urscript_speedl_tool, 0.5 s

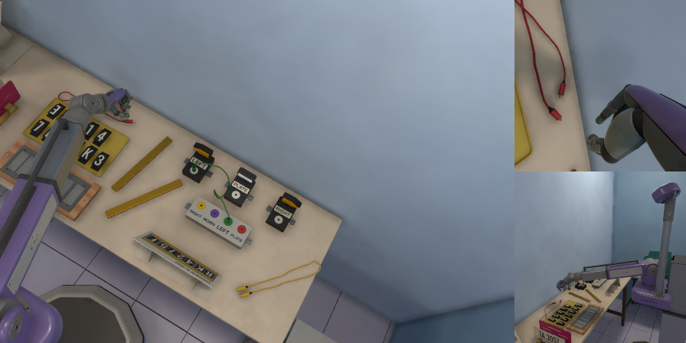R -265 1383 859, 53 85 -2, 4 0 100, 6, tips 15 30 122, 15 65 122, 6 37 87, -9 31 78, -18 32 70. Camera 1504, 14 90 42, 99 -15 0

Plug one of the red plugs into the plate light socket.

speedl(in_tool([0.092, 0.035, 0.068, -0.10, -0.26, -0.14]), a=5)
rq_move(238)
set_thumb([0.000, 0.000, 0.000])
set_index([0.000, 0.000, 0.000])
set_middle([0.000, 0.000, 0.000])
set_ring([0.000, 0.000, 0.000])
set_little([0.000, 0.000, 0.000])
